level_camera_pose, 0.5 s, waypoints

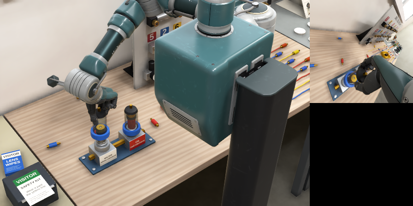R -162 953 1111, 1 100 0, 34 -1 94, 36, tips 15 20 124, 24 71 125, 6 71 126, -11 43 56, -22 42 51. Base. Camera 1136, 0 63 78, 100 -1 0
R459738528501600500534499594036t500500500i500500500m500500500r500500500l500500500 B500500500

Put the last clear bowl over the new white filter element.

R459748528501600500534499594021t502523495i498488497m500490497l501500500
